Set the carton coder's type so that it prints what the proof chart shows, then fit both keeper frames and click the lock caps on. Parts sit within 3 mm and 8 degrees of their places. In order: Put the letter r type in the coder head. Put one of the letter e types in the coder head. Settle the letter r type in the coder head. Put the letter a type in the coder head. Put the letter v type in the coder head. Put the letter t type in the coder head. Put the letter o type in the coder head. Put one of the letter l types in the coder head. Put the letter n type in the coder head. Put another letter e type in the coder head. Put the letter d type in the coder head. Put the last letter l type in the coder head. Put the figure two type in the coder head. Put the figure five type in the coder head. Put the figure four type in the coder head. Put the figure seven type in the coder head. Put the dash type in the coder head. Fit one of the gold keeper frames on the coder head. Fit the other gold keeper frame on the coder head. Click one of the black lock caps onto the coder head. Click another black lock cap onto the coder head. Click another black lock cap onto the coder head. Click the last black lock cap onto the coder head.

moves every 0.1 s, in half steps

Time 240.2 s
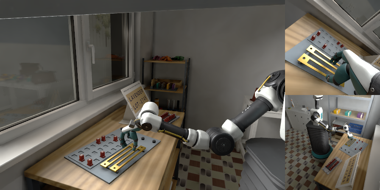C515 R486621449500600500418500557043t515518624i524576626m506576625r490540566l479539559e581596419

hold
hold
hold
hold
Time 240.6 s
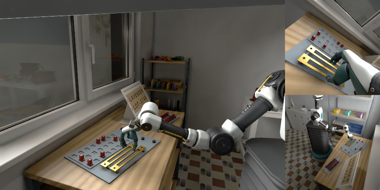C515 R486621449500600500418501557043t515518624i524576626m506576625r490540566l479539559e581596419

hold
R504504499
R502510500
R502516500
R502512500
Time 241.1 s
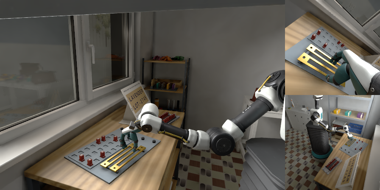C515 R486623449501600500418501557043t515518624i524576626m506576625r490540566l479539559e581597420

R502510498
R502506498
hold
hold
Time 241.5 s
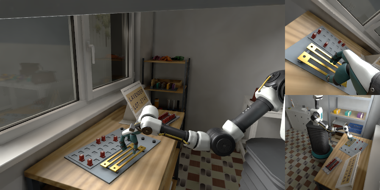C515 R486625449500600500418501557043t515518624i524576626m506576625r490540566l479539559e582597420

hold
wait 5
R504516499
R506536499500502502500
R506546501
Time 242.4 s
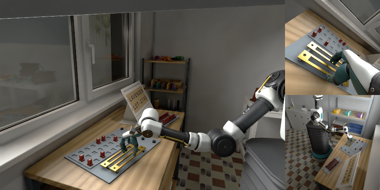C515 R486630449500600500419500558043t515518624i524576626m506576625r490540566l479539559e583598420

R504536499
R502522500
R502514498
R502506498
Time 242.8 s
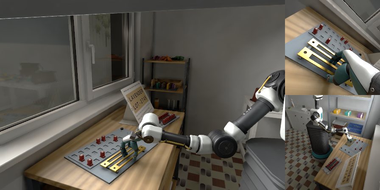C515 R486634450499600500419500558042t515518624i524576626m506575625r490540566l479539559e584600420

hold
hold
hold
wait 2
R504500497m500502501
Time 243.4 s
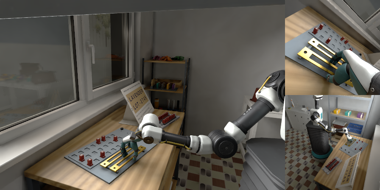C515 R486635450499600500419499558042t515518624i524576626m506575625r490540566l479539559e584600420

R505498495
R505498495
hold
hold
R504498497t500505500i500494500m500495500
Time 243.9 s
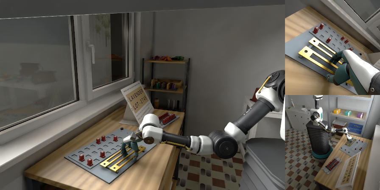C515 R487635449500600500419500558043t515518624i524576626m506576626r490540566l479539559e585600420

hold
Ri499497500m500494500
R503498495t500504500i499501500m500500499
Rt500504500
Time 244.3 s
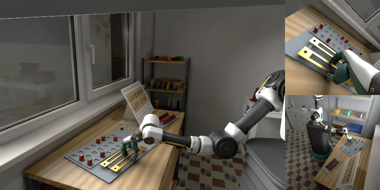C515 R487635449500600500419500558035t515523624i523573626m506573625r490540566l479539559e585600420

Rt500502499i500497499m500497499
Rt500505499i500493499m500493499r500500498l500500499
Rt501510497i500491498m500490498r500500497l501500497
Rt501512498
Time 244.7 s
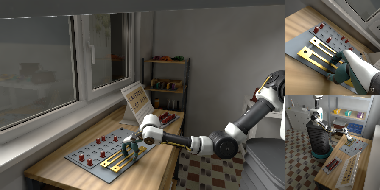C515 R487635449500600500419500558032t515523624i524570625m507570625r490540564l479539558e585600419

R502488500t501513497i499494499r500500497
R502476500r500500497l501500498
R502456502l500500498
R503432504r500500497l500500498
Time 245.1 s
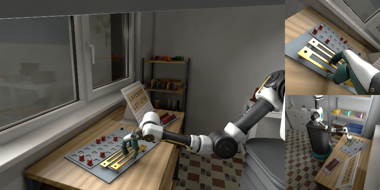C515 R487631449500600500419500558031t515524624i524570625m507570625r490540561l479539555e585600419

R516422526l500500498
R535432562r500501497l500501498
R552458595
R561480610
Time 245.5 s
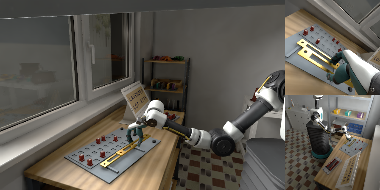C515 R493622459499600500419500558031t515524624i524570625m507570625r490541558l479540553e585601426

R561490614r500501498l500501498
R563492612
R561492612
R563492612r499501499l500501499
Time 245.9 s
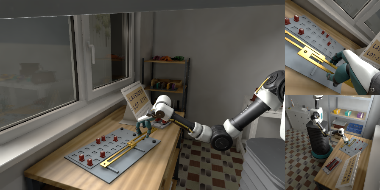C515 R505621483500600500419500558031t515524624i523570625m507570625r490541556l478541551e594605444

R563492614
R563492614500502500500
R563492614
R561492612
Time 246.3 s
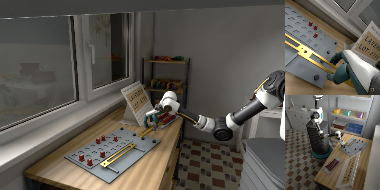C515 R517621504500600499419500559031t515524624i523570625m507570625r490542556l478542551e606604465

R563492614
R563492614
R563492614
R563492614502502500500
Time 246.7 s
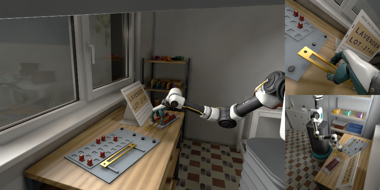C515 R528621526500600499419500558031t515524624i523570625m507570625r490542556l478542551e620595484

R563492614
R563492612
R563492614
R563492614
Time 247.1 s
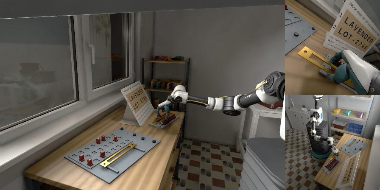C515 R540620548500600500419500559031t515524624i523570625m507570625r490542556l478542551e631583496

R563492612
R563492610
R557496597
R546502580
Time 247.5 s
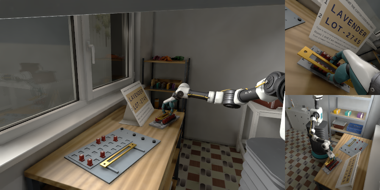C515 R551621568500600500419500559031t515524624i523570625m507570625r490542556l478542551e633574501

R529510548
R515516522
R507516503
R504512497
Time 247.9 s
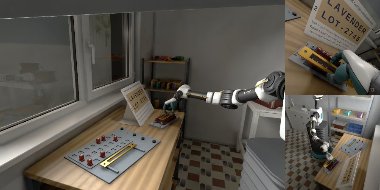C515 R553624573500600500419500559031t515524624i523570625m507570625r490542556l478542551e630574501

R503504495
hold
hold
hold
hold
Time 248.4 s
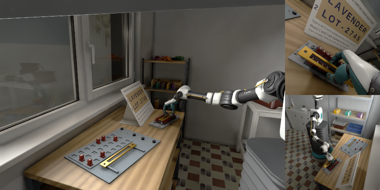C515 R553625573500600500419500559031t515524624i523570625m507570625r490542556l478542551e629575500

hold
hold
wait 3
R503492495
hold
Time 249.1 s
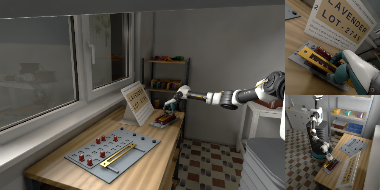C515 R553625573500600500419500559031t515524624i523570625m507570625r490542556l478542551e629575500

hold
R503492495
Rm499494499r500501500
hold
R503498495
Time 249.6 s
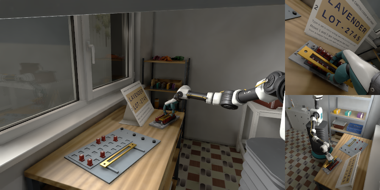C515 R553625573500600500419500559031t515524624i523570625m506570626r490543556l478542551e630575501

R505506495500500502500
R505514495
R504516497
R501514496
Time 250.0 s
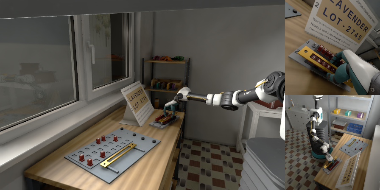C515 R554629573500600500419500559031t515524624i523570625m506570626r490543556l478542551e630576500

R501512496
R503510495
R504508497
R502506498
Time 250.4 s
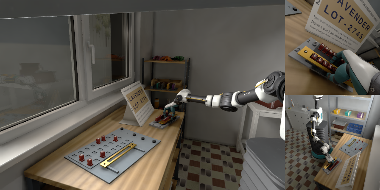C515 R554632573500600500419500559031t515524624i523570625m506570626r490543556l478542551e628577499

R501502496
hold
R503496495
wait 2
Rt500509498i500495499m500495498
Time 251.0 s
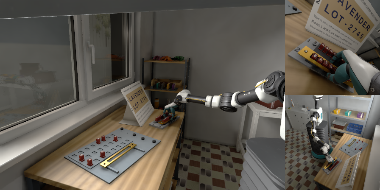C515 R553633573499600500419499559031t515524624i523570625m506570626r490543556l478542551e628578499

Rt500503500i500498500m500498500
R503494495t500499500i500501500m500501500
R503490495t500497500i500504500m500503500
R503480495t500496500i500506500m500506500
